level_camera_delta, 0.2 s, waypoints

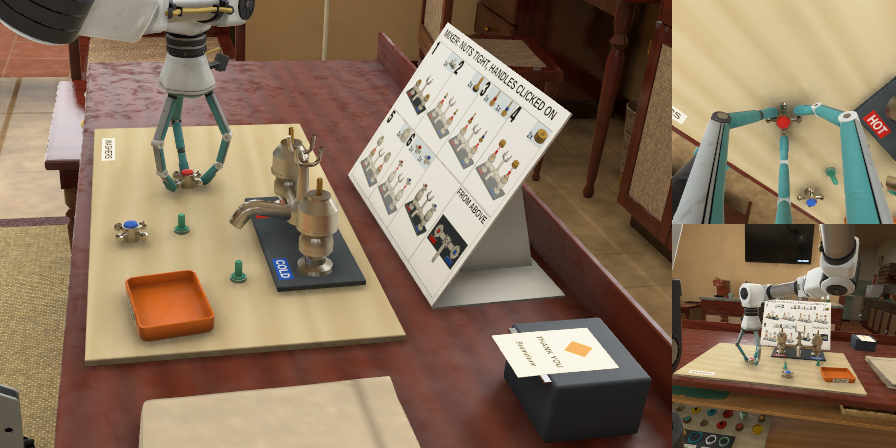R -201 599 1314, 0 100 0, 46 0 -89, 40, tips 0 -18 200, 21 12 199, -33 19 199. Base. Camera 626, 3 45 89, 100 -6 0

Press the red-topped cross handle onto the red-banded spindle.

R500500500500500500494t500506500i496498500m500500501 B500500500
